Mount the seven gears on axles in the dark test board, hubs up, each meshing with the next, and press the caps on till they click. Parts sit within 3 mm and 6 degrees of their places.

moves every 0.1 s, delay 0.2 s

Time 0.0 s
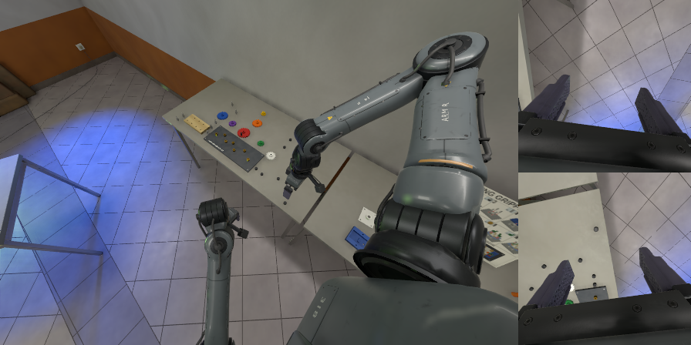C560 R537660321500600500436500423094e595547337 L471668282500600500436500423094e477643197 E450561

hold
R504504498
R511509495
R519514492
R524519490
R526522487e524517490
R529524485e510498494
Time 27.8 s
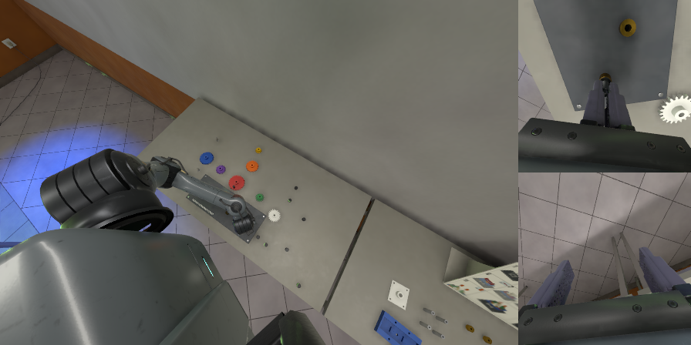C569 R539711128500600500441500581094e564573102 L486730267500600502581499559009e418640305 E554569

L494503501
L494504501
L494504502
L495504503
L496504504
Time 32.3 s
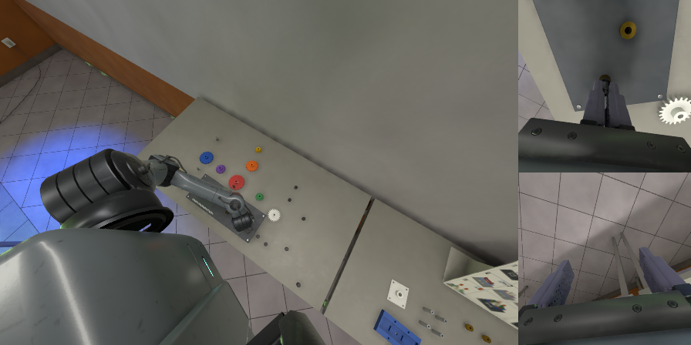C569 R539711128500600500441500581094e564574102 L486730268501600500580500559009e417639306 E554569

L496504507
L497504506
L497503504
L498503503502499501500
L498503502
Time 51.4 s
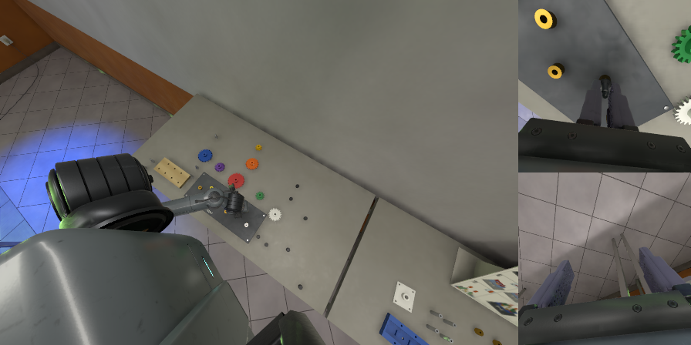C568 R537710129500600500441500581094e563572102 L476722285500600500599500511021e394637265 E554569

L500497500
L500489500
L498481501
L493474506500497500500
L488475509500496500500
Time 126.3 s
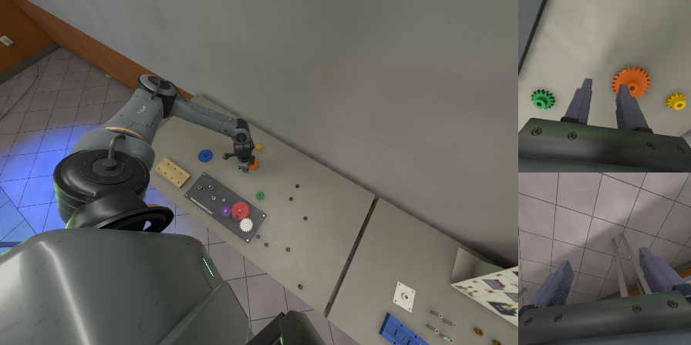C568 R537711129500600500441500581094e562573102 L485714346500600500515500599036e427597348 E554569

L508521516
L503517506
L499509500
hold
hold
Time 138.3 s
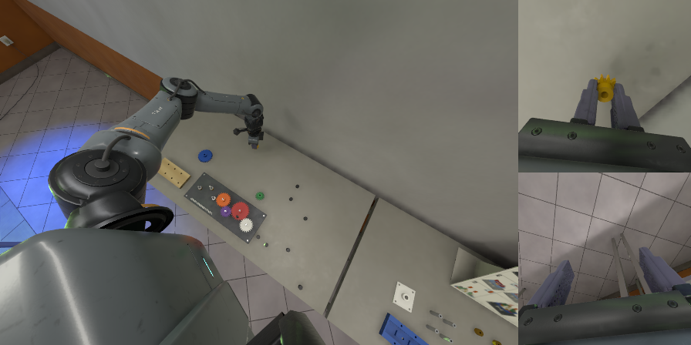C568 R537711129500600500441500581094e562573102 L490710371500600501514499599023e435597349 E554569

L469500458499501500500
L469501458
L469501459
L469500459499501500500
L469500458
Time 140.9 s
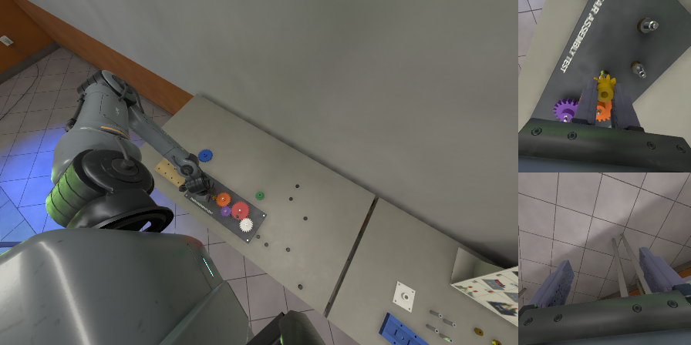C568 R537711129500600500441500581094e562573102 L440715303500600500517500599023e400589341 E554569

L500506500
L500506500
L500505500
L500505500
L500506500
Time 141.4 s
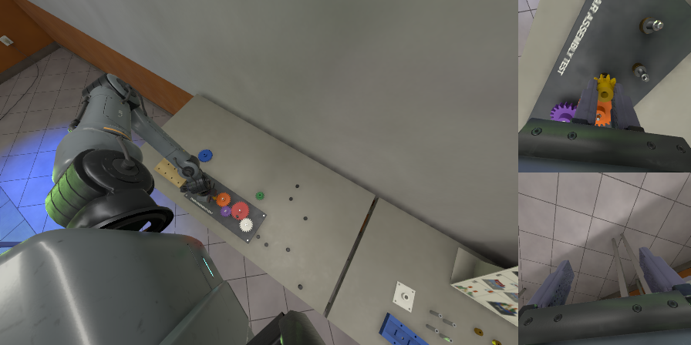C568 R537711129500600500441500581094e562573102 L440718303500600500517500599023e401591341 E554569

L500506500
L500505500
L500505500
L500505500
L500504500
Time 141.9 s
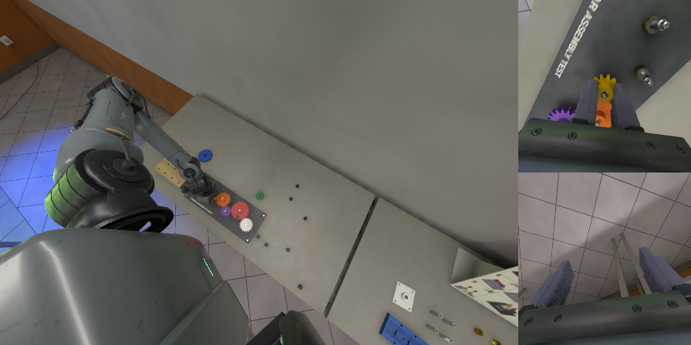C568 R537711129500600500441500581094e562573102 L440721303500600500517500599023e402593341 E554569

hold
hold
L500500500
hold
hold
hold
L500500500500500500513
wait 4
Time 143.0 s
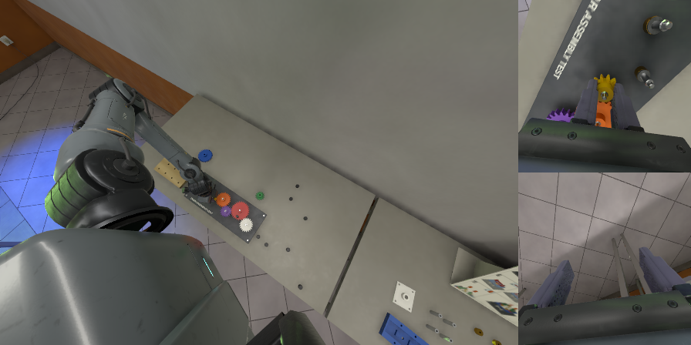C568 R537711129500600500441500581094e562573102 L440722303500600500517500599027e402594341 E554569

hold
L500496500
L500487500
L498481508
L492481525
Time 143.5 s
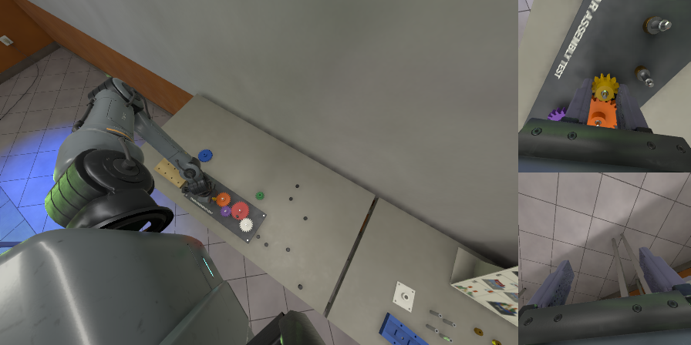C568 R537711129500600500441500581094e562573102 L439718303500600500517500598036e401592341 E554569

L487485540
L485492548
L485498550
L485500550
L485500551
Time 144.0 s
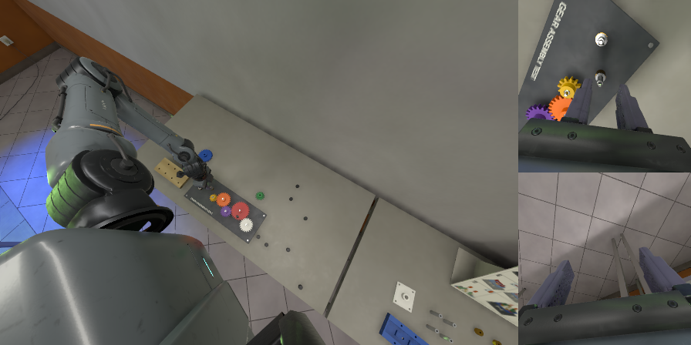C568 R537711129500600500441500581094e562573102 L432713327500600500517500599036e395578341 E554569

L485500551
L484500551
L484501550
L485505549
L487514545
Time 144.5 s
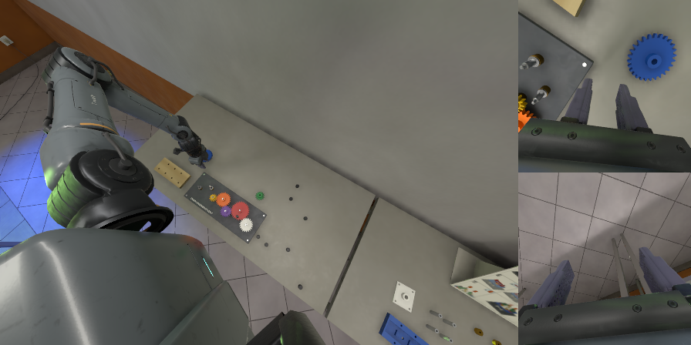C568 R537711129500600500441500581094e562573102 L424713353500600500517500599036e394575341 E554569

L490520535
L495521519
L498517507
L499509501
hold
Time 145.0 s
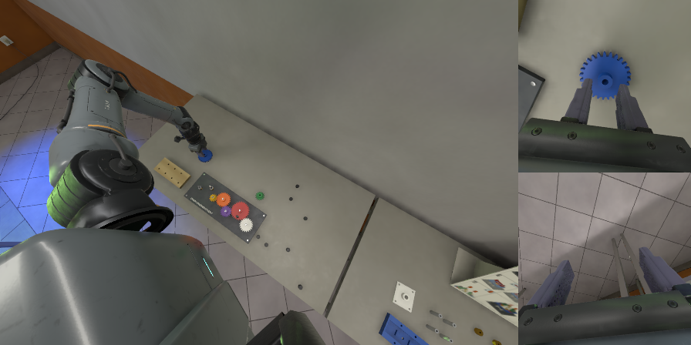C568 R537711129500600500441500581094e562573102 L419722368500600499517501599036e399584342 E554569

hold
hold
L500506500
L500513500
L500515499
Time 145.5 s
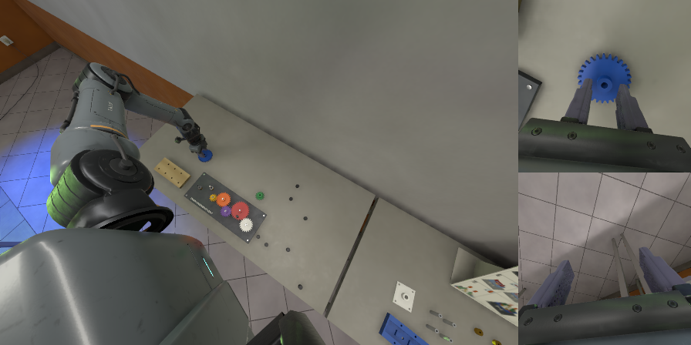C568 R537711129500600500441500581094e562573102 L419723368500600500517500599036e400586342 E554569

L500512499
L500506500e506504502
L500502500
hold
L499500500500500500464
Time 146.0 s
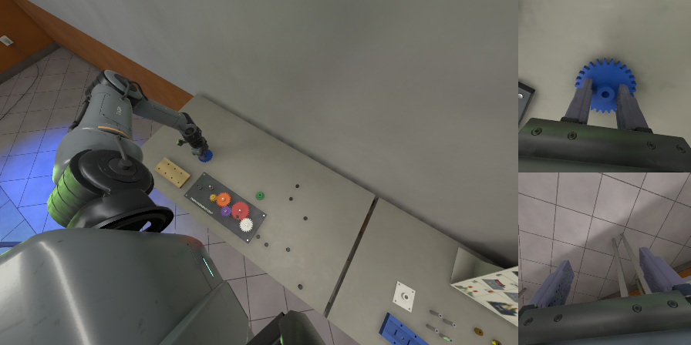C568 R537711129500600500441500581094e562573102 L419729368500600500517500599036e403589343 E554569

hold
hold
hold
hold
hold
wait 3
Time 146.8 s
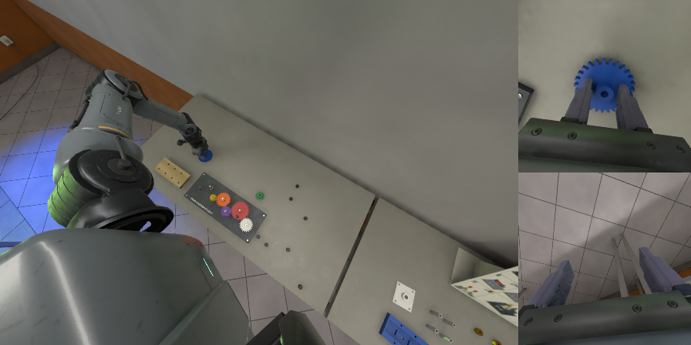C568 R537711129500600500441500581094e562573102 L419729368500600500517500599023e403590343 E554569

hold
L500498500
L500490500500498500500
L501479498501497500500
L503468490500495500500
L506462481500493500500
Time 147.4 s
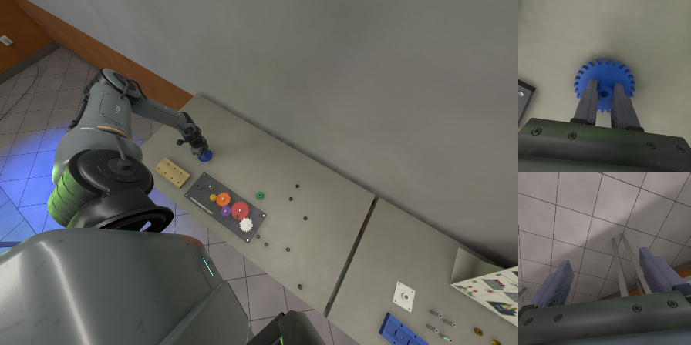C568 R537711129500600500441500581094e562573102 L419725368500600500515500599022e400585343 E554569

L510469469500492500500
L513480457499491500500
L515491451499491500500
L516498450500492500500
L516500450500492500500
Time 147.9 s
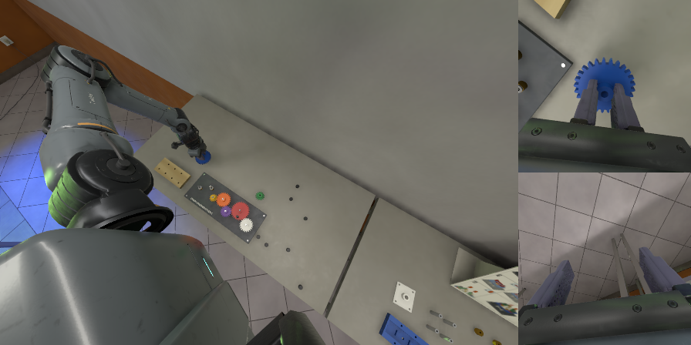C568 R537711129500600500441500581094e562573102 L424710352500600501501499600022e393573340 E554569

L515500450499492500500
L514501453499492500500
L513502457500492499500
L510503468500494500500
L506503479499497500500
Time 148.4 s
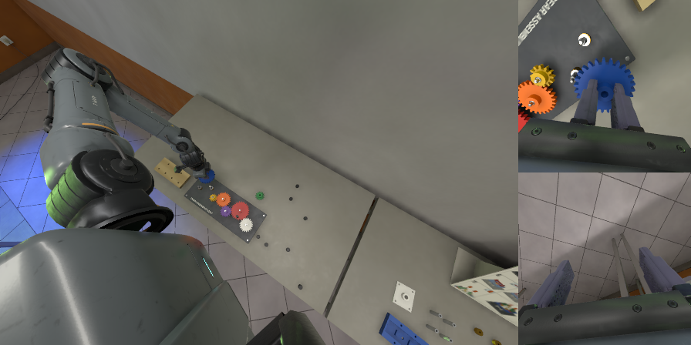C568 R537711129500600500441500581094e562573102 L433710325500600500485500599022e394577341 E554569

L503504491
L500505498500500500500
L500504500
hold
hold
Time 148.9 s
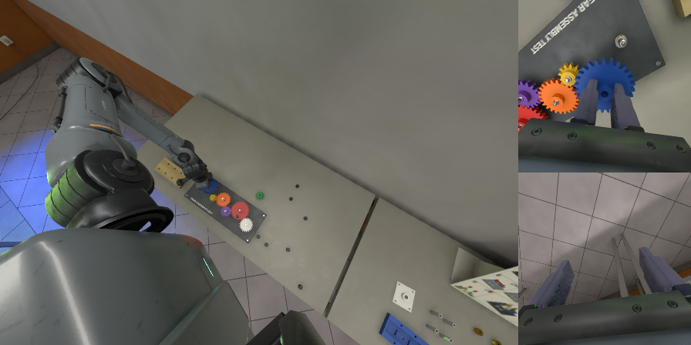C568 R537711129500600500441500581094e562573102 L435713317500600500480500598022e396581341 E554569

hold
hold
L500502500500499500500
L499504500
L499505500
L500505500
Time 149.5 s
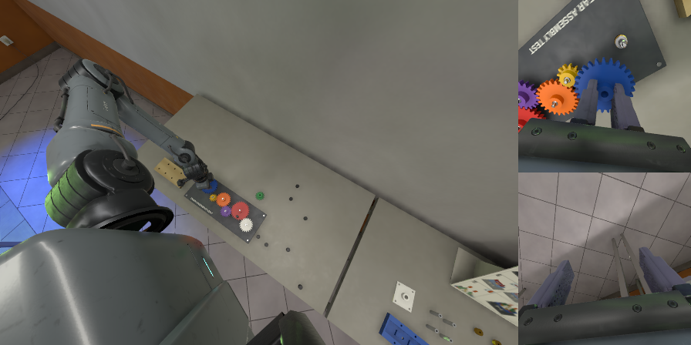C568 R537711129500600500441500581094e562573102 L435714317500600500480500598022e396582341 E554569

L501505500
L501505500
L500505500
L500505500
L500505500
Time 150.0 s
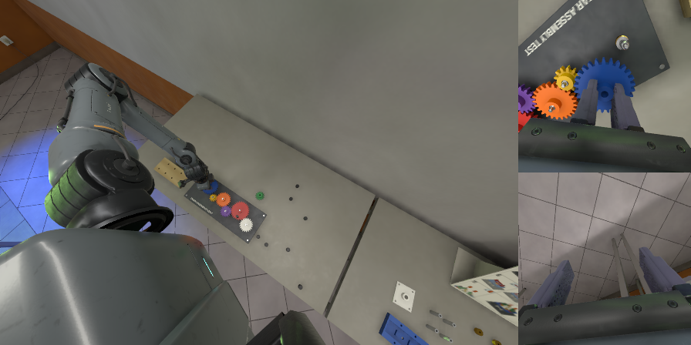C568 R537711129500600500441500581094e562573102 L435717317500600500480500598022e397584341 E554569

L500506500
L499506500
L499505500
L500505500
L500505500
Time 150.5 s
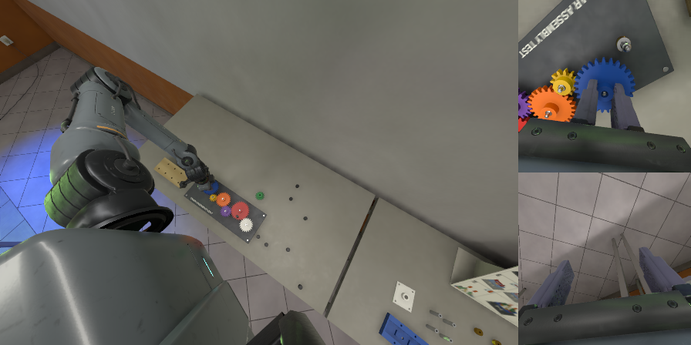C568 R537711129500600500441500581094e562573102 L435720317500600500480500598022e398587341 E554569

L500505500
L500504500
hold
hold
L500500500
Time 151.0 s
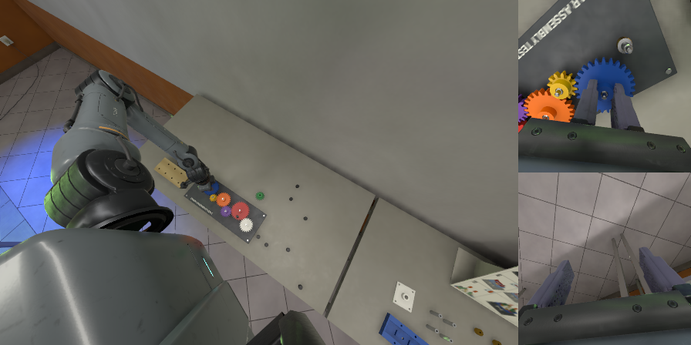C568 R537711129500600500441500581094e562573102 L435722317500600500480500598022e399588341 E554569

hold
hold
hold
L500500500500500500513
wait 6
L500493500
L501484500
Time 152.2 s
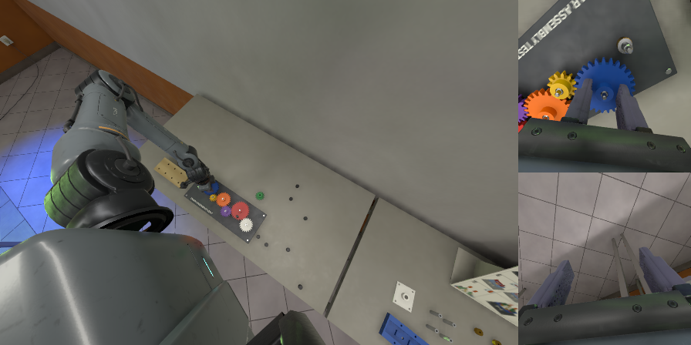C568 R537711129500600500441500581094e562573102 L435722317500600500480500598035e399588341 E554569

L516484498
L534490495
L547495493
L550498493
L550499493
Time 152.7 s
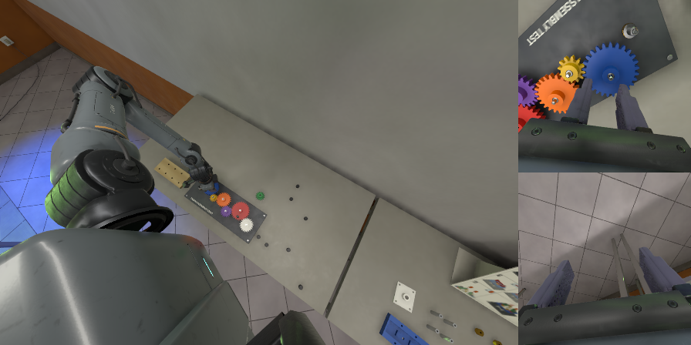C568 R537711129500600500441500581094e562573102 L445715315500600500480500598035e402590342 E554569

L550500493
L550500493
L550500493e541523501
L550501493
L550502493
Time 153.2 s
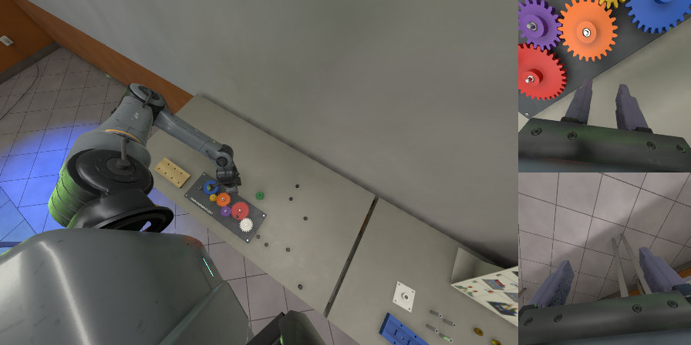C568 R537711129500600500441500581094e562573102 L473715312500600500480500598035e421604343 E554569

L547506492
L543511493
L529515496
L513516498
L503511500
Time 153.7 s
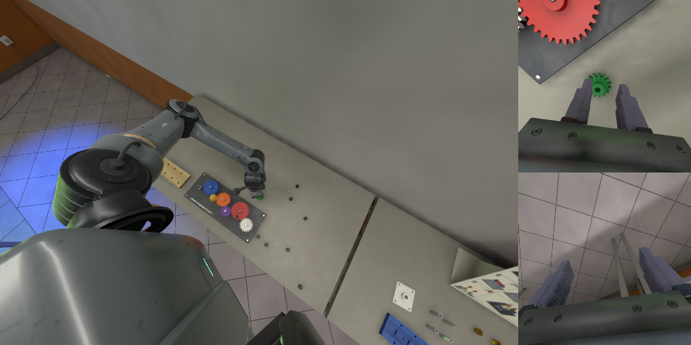C568 R537711129500600500441500581094e562573102 L500720308500600500480500598035e441615339 E554569

L500504500
hold
hold
L500506500
L500513500
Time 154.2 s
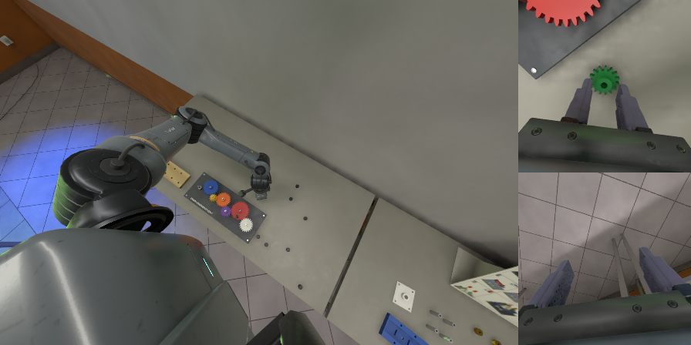C568 R537711129500600500441500581094e562573102 L501723308500600500480500598035e443616338 E554569

L500514500
L500512500
L500507500
hold
L500500500
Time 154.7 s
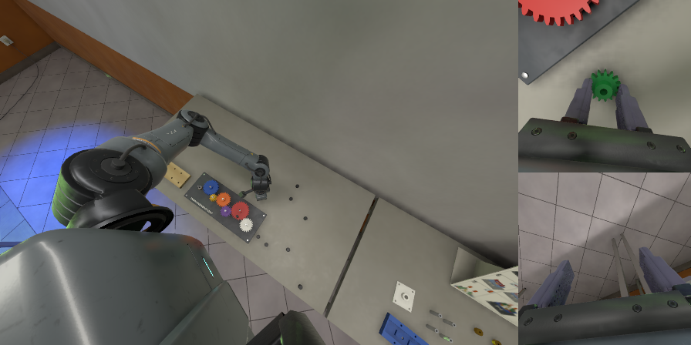C568 R537711129500600500441500581094e562573102 L501729308500600500480500598035e443619336 E554569

L500500500500500500464
hold
hold
hold
hold
hold
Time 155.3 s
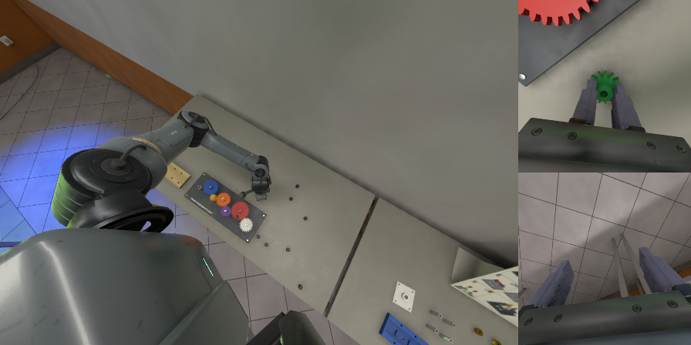C568 R537711129500600500441500581094e562573102 L501729308500600500480500598022e444619336 E554569

L500498500
L499489500500501500500
L497478500500502500500
L489467502500503500500e488482513
L478461503500504500500e479476516
L464469505500504500500e467476514
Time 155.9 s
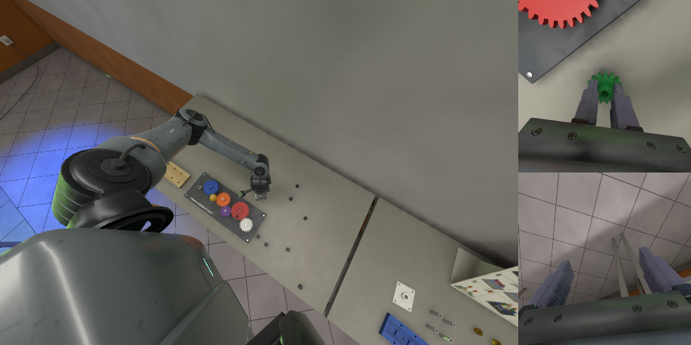C568 R537711129500600500441500581094e562573102 L500722308500600500482500598021e440614340 E554569

L452483506500505500500e459476510
L447493506500505501500
L446498506500505500500
L447500507500505500500
L446500507500504500500
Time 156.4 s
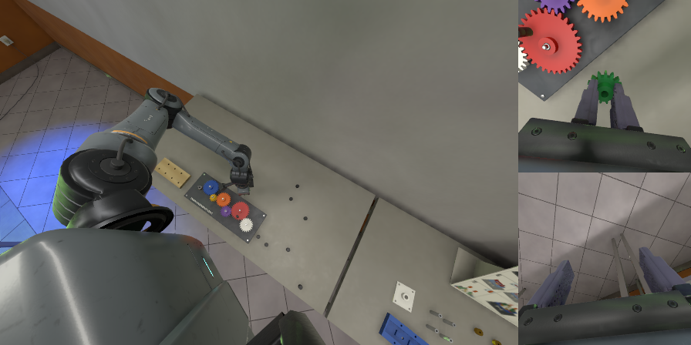C568 R537711129500600500441500581094e562573102 L473710311500600500492500600021e418601344 E554569

L446500507500504500500
L446500507500505500500
L447500507500505500500
L447500506500505500500
L449501506500505499500
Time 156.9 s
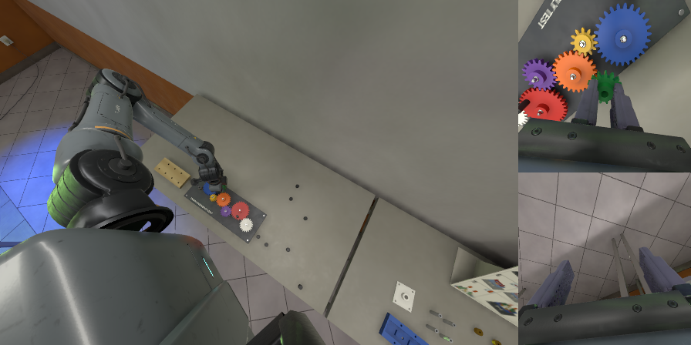C568 R537711129500600500441500581094e562573102 L443710315500600500501500600021e398584342 E554569

L452501506500504499500
L463502505500503500500
L476503503
L489505501500501500500
L496506500
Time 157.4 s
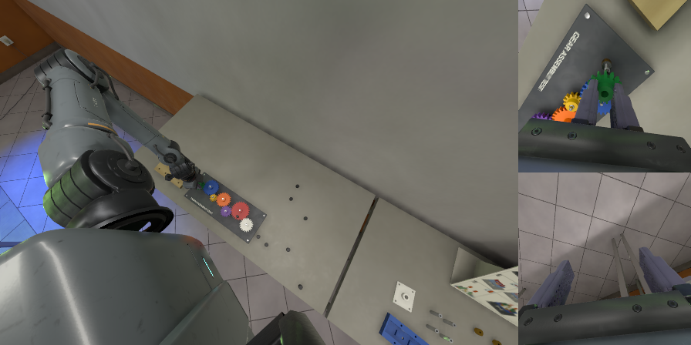C568 R537711129500600500441500581094e562573102 L421711317500600500508500600021e391574339 E554569

hold
L500501500
hold
hold
hold
